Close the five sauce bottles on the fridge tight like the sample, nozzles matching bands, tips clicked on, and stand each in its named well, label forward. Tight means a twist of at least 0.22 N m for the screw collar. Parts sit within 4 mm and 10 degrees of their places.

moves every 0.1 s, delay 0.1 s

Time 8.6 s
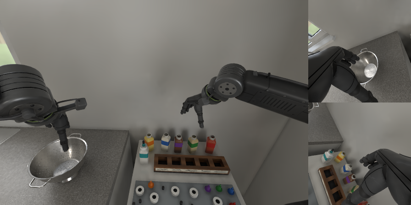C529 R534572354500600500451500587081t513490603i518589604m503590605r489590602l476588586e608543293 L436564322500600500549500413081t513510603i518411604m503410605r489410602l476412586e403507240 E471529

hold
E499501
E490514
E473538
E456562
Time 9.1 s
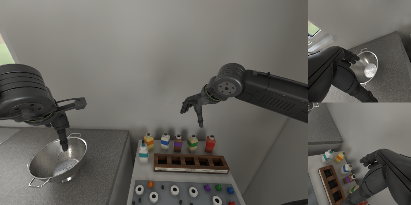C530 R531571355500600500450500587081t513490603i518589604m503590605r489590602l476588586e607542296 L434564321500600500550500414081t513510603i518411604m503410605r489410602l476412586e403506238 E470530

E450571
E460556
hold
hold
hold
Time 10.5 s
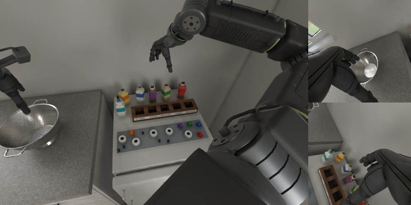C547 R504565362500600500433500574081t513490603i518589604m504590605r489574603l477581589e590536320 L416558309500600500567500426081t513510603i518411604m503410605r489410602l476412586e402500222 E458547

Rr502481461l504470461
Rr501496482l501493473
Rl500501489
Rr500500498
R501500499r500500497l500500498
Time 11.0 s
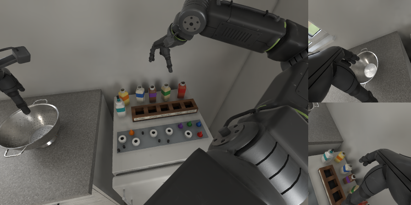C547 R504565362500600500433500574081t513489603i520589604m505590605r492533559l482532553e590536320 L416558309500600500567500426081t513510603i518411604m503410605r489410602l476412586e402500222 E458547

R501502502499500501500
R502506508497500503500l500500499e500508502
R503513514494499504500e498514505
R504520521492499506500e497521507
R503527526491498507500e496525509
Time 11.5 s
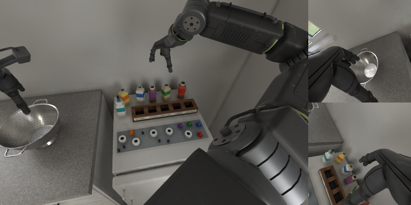C547 R505568366497600495433501574081t513489603i520589604m505590605r492533556l482533550e590539321 L416558309500600500567500426081t513510603i518411604m503410605r489410602l476412586e403500222 E458547

R500533531491497508500e492529512
R497540533492496508500e487531515
R493546535493495508500e482533518
R489551535494494507500e477532520
R486552535497493505500e472524522
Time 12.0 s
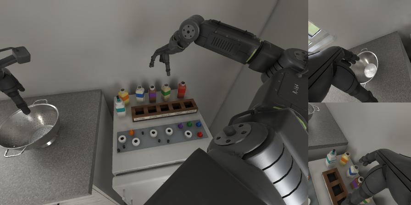C547 R503585380486597481428503570081t513489603i520589604m505590605r492533556l482533550e584553327 L416558309500600500567500426081t513510603i518411604m503410605r489410602l476412586e402500222 E458547

R484550535500493502500e469514522
R485545536504493499500e467504522
R488539536508494496500e466500521
R492531536511495494500e467497519
R497521536512495493500e470493515
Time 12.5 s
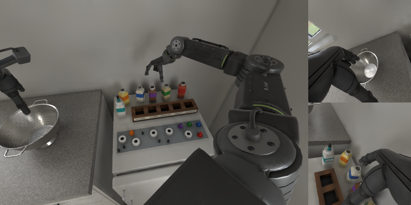C547 R497605396487597481421502561081t513489603i520589604m505590605r492533556l482533550e570556336 L416558309500600500567500426081t513510603i518411604m503410605r489410602l476412586e403500222 E458547

R501512535513496492500e471490515
R504504532513497492500e477489510
R506499526511498493500e481490509
R505497519509499495500e487492505
R503497511506499497500
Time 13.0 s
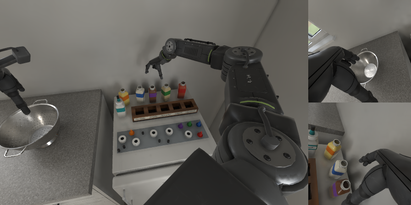C547 R499609410498600496418501557081t513489603i520589604m505590605r492533556l482533550e561552340 L416558309500600500567500426081t513510603i518411604m503410605r489410602l476412586e403500222 E458547

hold
hold
hold
hold
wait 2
R500497497
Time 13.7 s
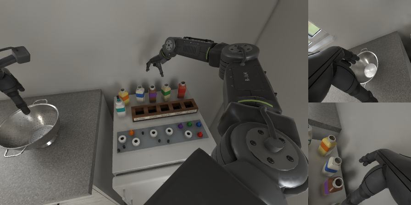C547 R499609413500600500418500557081t513489603i520589604m505590605r492533556l482533550e560551341 L416557309500600500567500426081t513510603i518411604m503410605r489410602l476412586e403500222 E458547

R500497496
hold
hold
hold
R500500498i500499500
R499505499t500506501i500491501m500494500
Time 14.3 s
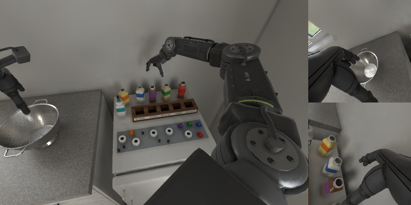C547 R499609412500600500418500557081t513489603i520588604m505590605r492533556l482533550e561551340 L416557309500600500567500426081t513510603i518411604m503410605r489410602l476412586e403500222 E458547

R498512500500499500500t500511501i500486501m500488500
R496525502500497500500t500512501i500487500m500488500
R494537504500496500500t500512500i500489500m500488500
R493546505500495500500t500510500i500495500m500490500
R492547505500495500500t500505500i500496500m500495500
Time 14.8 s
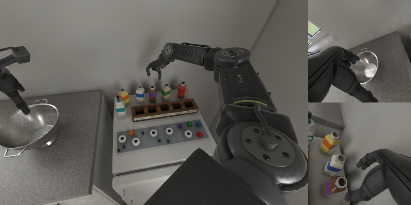C547 R498618414500600499416500554055t513505605i520571605m505574605r492533556l482533550e557555342 L416557309500600500567500426081t513510603i518411604m503410605r489410602l476412586e403500222 E458547

R494540503501496500500t500504500
R496529502501497500500t500513499i500492500m500495499r500501498l501500498
R498515500t500502500i500499500m500498500r500501500l501500500
Rt500498500i500502500
Rr500500501l500500501
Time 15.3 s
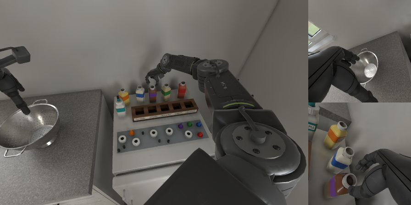C547 R496632416499600499413500549040t513514604i520566605m505568605r492534555l482533550e547565342 L416557309500600500567500426081t513510603i518411604m503410605r489410602l476412586e403500222 E458547

R500499498
hold
R500500498t500503500i500497500m500497500
R500506498t500506500i500495500m500495500
R500512498i500495500m500495500
R499515498t500505500i500495500m500495500
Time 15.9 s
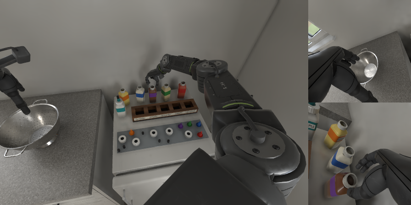C547 R496634416500600500413500549038t513514605i520565605m505565605r492534556l482533550e545566342 L416557309500600500567500426081t513510603i518411604m503410605r489410602l476412586e403500222 E458547

R499513497t500504500i500495500m500495500
R500508498t500504500i500495500m500495500
Rt500504500i500495500m500495500
Rt500504500i500495500m500495500
R500498497t500502500i500499500m500499500
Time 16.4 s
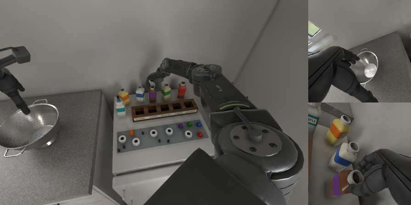C547 R495639416500600500413500549027t513519605i520558606m505558606r492534556l482533550e543569342 L416558309500600500567500426081t513510603i518411604m503410605r489410602l476412586e403500222 E458547

Rt500509498i499496499m500496498r500500498l500500499
Rt501516496i499493498m500493497l500500498
Rt501518495i499492498m500492497r500500497l501500498
Rt502519495i499490498m500490497l501500498
R500494498r500500498l501500498
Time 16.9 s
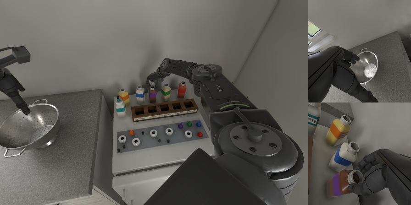C547 R495639416500600500413500549024t513521604i520558605m505557605r492534553l483533548e543569342 L416557309500600500567500426081t513510603i518411604m503410605r489410602l476412586e403500222 E458547

R500489498500501500500i499490497r500500498l500500498
R503479495500506499500r500500498l500500498e517479501
R506472490500514499500
R511469483500524499500r500500498l500500498
R515472477500532500500
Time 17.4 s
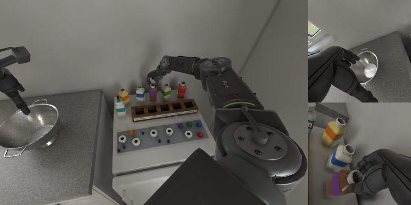C547 R497631414501600500421501561023t513521605i521557605m505557605r492534550l482533545e553559342 L417558309500600500567500426081t513510603i518411604m503410605r489410602l476412586e403500221 E458547

R516477473500537501500
R516483472500541501500r500501498l500501499
R516489472500543501500
R517493474500544501500
R519495474501546500500
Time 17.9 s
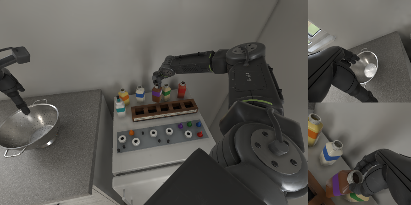C547 R504625403500600499468501595023t513521605i521557605m505557605r492535548l482534543e567550338 L416558309500600500567500426081t513510603i518411604m503410605r489410602l476412586e403500222 E458547

R521497472501549500500r499501499l500501499
R521498470500551499500
R520499471500547499500
R516499476500539499500
R511499483500527499500e491498505
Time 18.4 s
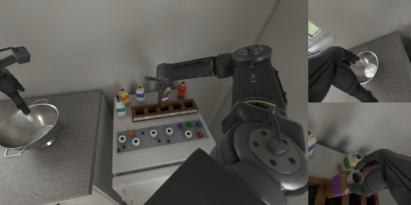C547 R513625392499600501535500594023t513521605i521557605m505557605r491535547l482535543e568551337 L416558309500600500567500426081t513510603i518411604m503410605r489410602l476412586e403500222 E458547

R507499490499517499500e493498503
Re492498504
R501499497
hold
hold
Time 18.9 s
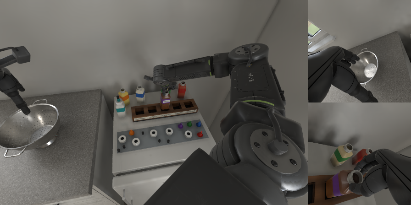C547 R514625389500600500549500587023t513521605i521557605m505557605r491535547l482535543e566550338 L416558309500600500567500426081t513510603i518411604m503410605r489410602l476412586e403500222 E458547

hold
R501500498
R501502498500499500500
R502503498
R501505498500498500500
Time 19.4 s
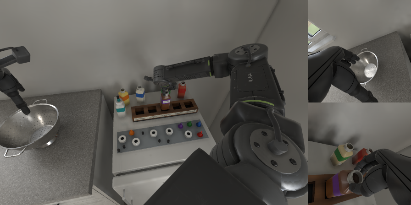C547 R515626389500600500548500588023t513521605i521557605m505557605r491535547l482535543e566551338 L416558309500600500567500426081t513510603i518411604m503410605r489410602l476412586e403500222 E458547

R501509498
R500514498
R501519499
R501522498
R500518498
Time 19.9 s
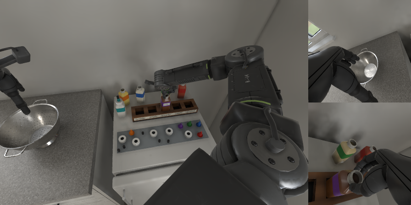C547 R515633389500600499547500588023t513521605i521557605m505557605r491535547l482535543e565553339 L416558309500600500567500426081t513510603i518411604m503410605r489410602l476412586e403500222 E458547

R500512498
R500505498t503519494r500501500
hold
hold
hold
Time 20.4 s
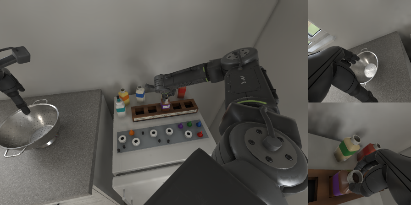C547 R515637389500600500547500588023t514521604i521557605m505557605r491536547l482535543e564554339 L416558309500600500567500426081t513510603i518411604m503410605r489410602l476412586e403500222 E458547

hold
R500500499t501509498i499495499m500495498
R500499499500499500500t499500500i500499500m500499500
R500499498500498500500t500499500i500501500m500501500
R500497498t500499500i500502500m500502500
R500488498t500499500i500502500m500503500
R499478500t500498500i500503500m500503500
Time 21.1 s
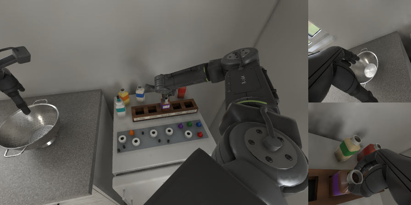C547 R515636389500600500546500589028t514518605i521560605m505559606r491536547l482535543e564554339 L416558309500600500567500426081t513510603i518411604m503410605r489410602l476412586e403500222 E458547

R491475505t499493500i500508500m500508500r500499503l500500502
R480480511t499492500i499508500m500509500l500499503
R464490521r500498506l501498505e461497514
R450498530r500500503l500499502e443503517
R441504537r500500503l500500501e428506516
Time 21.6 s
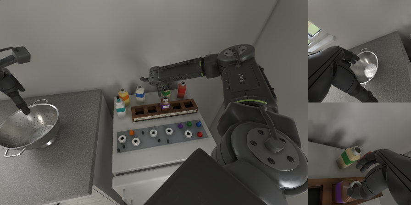C547 R505629396500600499546501589045t513510605i520568605m505569606r491534552l482533547e555552342 L416558309500600500567500426081t513510603i518411604m503410605r489410602l476412586e402500222 E458547

R437506538l500500501
R438505538r500500502
R443505535
R454504527l500500501
R468503518r500499501l500500501
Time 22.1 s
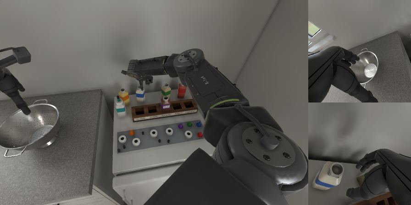C547 R480632412500600498546502589046t513510605i520568605m505569606r492535554l482533548e522560343 L417558309500600500567500426081t513510603i518411604m503410605r489410602l476412586e403500222 E458547

R483501508l501500501
Rl501500501
R499499499
R501499499l500500501
hold
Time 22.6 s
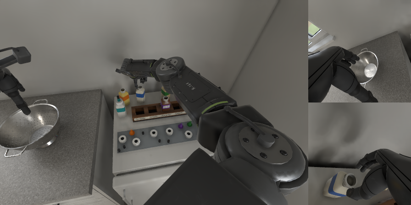C547 R476633415500600499546501589046t513510605i520568605m505569606r492534555l482533550e514563341 L417558309500600500567500426081t513510603i518411604m503410605r489410602l476412586e403500222 E458547

hold
R500506498t500503500i500497500m500497500
R501513497t500505500i500495500m500494500
R501516497i500495500
R501513498t500505500i500495500m500494500
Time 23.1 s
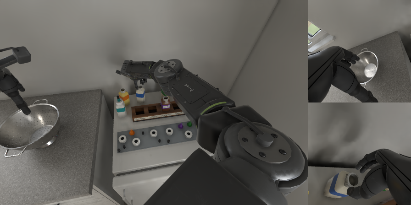C547 R476636415500600499545501589038t513514605i520564605m505564606r492534555l482533550e513566340 L417558309500600500567500426081t513510603i518411604m503410605r489410602l476412586e403500222 E458547

R501507498501500500500t500505500i500494500m500494500
Ri500494500m500494500
Rt499505500i500494500m500494500
Rt499505500i500494500m500494500
Rt500504499i500498499m500498499
Rt501511497i499496498m500495497r500500499l500500499
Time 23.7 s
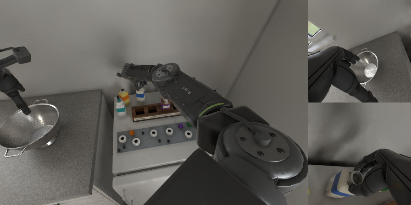C547 R476639415500600500545500589026t513518605i520556606m505556606r492534555l482533550e512567339 L417558309500600500567500426081t513510603i518411604m503410605r489410602l476412586e403500222 E458547

Rt502518495i499493497m499493496r500500497l501500498
R500498498500497500500t502519495i498491498m499491497
R500498498500482500500i498490498m500491497l501500498
R501498498500464500500r500500498l500500498e538487513
R502498497500451500500t501518495r500500498l500500498
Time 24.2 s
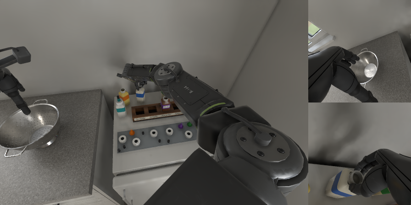C547 R476639415501600500529500596024t514520604i520556605m505556605r492534552l482533547e518565341 L417558309500600500567500426081t513510603i518411604m503410605r489410602l476412586e403500222 E458547

R502499497500446501500r500500498l500500498
R502499497499445501500
R501499497500447501500r500500498l500501498
R500498498501463501500
R500498499501480501500
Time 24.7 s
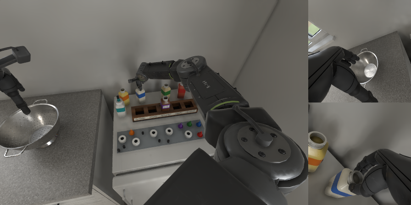C547 R476639415500600500456500590024t514520604i520556606m505556605r492533549l482534544e533564344 L416557309500600500567500426081t513510603i518411604m503410605r489410602l476412586e403500222 E458547

Rt500518495i499491497r500501499l500501499
hold
hold
R500498498500501500500t500514497i499493499m500493498r500501499
R500498498500502500500t500505499i500498499m500498499r499500500
